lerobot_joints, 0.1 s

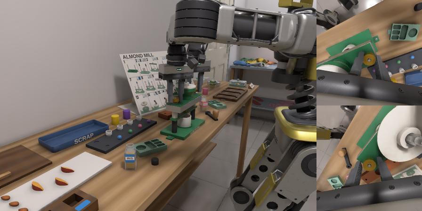R joints 105 22 -107 114 -82 74 -37, 352 -41 963, 0 0 -100, 81 58 0, 37. L joints 97 36 -100 111 -87 82 -159, 396 113 963, 0 0 -100, 80 60 0, 27. Torso joints 427. Base. Camera 231 891 1193, 27 -91 -31, -96 -28 0
{"right_j1.pos": 105.0, "right_j2.pos": 22.5, "right_j3.pos": -107.2, "right_j4.pos": 114.2, "right_j5.pos": -81.7, "right_j6.pos": 74.1, "right_j7.pos": -37.1, "right_grip.pos": 34, "left_j1.pos": 97.3, "left_j2.pos": 36.2, "left_j3.pos": -100.3, "left_j4.pos": 111.3, "left_j5.pos": -86.6, "left_j6.pos": 82.5, "left_j7.pos": -158.6, "left_grip.pos": 24, "t1.pos": 426.7, "forward.pos": 0.0, "left.pos": 0.0, "turn_left.pos": 0.0}

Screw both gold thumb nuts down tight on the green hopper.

{"right_j1.pos": 104.3, "right_j2.pos": 22.7, "right_j3.pos": -106.5, "right_j4.pos": 114.2, "right_j5.pos": -82.2, "right_j6.pos": 74.8, "right_j7.pos": -48.5, "right_grip.pos": 34, "left_j1.pos": 97.3, "left_j2.pos": 36.1, "left_j3.pos": -100.3, "left_j4.pos": 111.3, "left_j5.pos": -86.6, "left_j6.pos": 82.5, "left_j7.pos": -158.4, "left_grip.pos": 15, "t1.pos": 426.7, "forward.pos": 0.0, "left.pos": 0.0, "turn_left.pos": 0.0}
